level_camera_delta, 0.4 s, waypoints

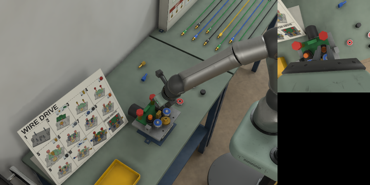R 79 1102 836, -26 91 31, 77 0 63, 18. Base. Camera 1249, -1 78 63, 100 1 0

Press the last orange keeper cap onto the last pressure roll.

R500504499500500500482 B500500500
